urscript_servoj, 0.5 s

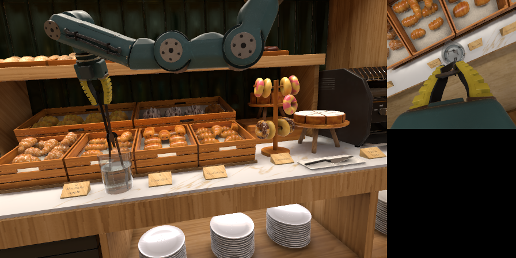R joints 15 24 54 35 -22 -110 77, 452 -259 330, -7 -34 -94, -98 18 0, 17. Torso joints 513. Base. Camera 265 498 361, -15 -97 -19, -99 16 -6
servoj([0.2541, 0.4272, 0.9399, 0.6061, -0.3803, -1.9237, 1.3526])
rq_move(209)
set_torso([0.513])
set_base([0.000, 0.000, 0.0000])

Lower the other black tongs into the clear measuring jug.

servoj([0.2543, 0.4296, 0.9378, 0.6048, -0.3792, -1.9213, 1.3524])
rq_move(239)
